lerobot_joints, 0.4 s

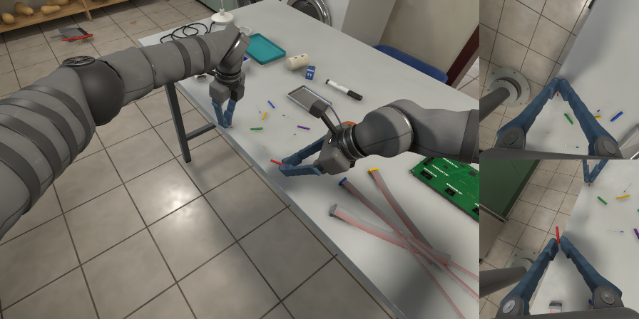R joints 86 35 -110 101 -93 35 -30, 526 7 67, 12 63 -76, 98 -18 0, 5. L joints 76 17 -88 47 -135 96 69, 695 214 13, 4 11 -99, 92 -38 -1, 0. Camera 112 14 584, 61 16 -77, 25 -97 -1
{"right_j1.pos": 85.6, "right_j2.pos": 34.9, "right_j3.pos": -109.8, "right_j4.pos": 101.3, "right_j5.pos": -93.1, "right_j6.pos": 35.0, "right_j7.pos": -30.0, "right_grip.pos": 4, "left_j1.pos": 75.5, "left_j2.pos": 17.5, "left_j3.pos": -87.5, "left_j4.pos": 46.7, "left_j5.pos": -134.8, "left_j6.pos": 96.5, "left_j7.pos": 69.2, "left_grip.pos": 0}

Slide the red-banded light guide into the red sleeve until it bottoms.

{"right_j1.pos": 85.7, "right_j2.pos": 34.9, "right_j3.pos": -109.8, "right_j4.pos": 101.3, "right_j5.pos": -93.1, "right_j6.pos": 35.0, "right_j7.pos": -30.1, "right_grip.pos": 0, "left_j1.pos": 74.0, "left_j2.pos": 19.4, "left_j3.pos": -84.7, "left_j4.pos": 46.7, "left_j5.pos": -130.0, "left_j6.pos": 95.4, "left_j7.pos": 62.5, "left_grip.pos": 0}
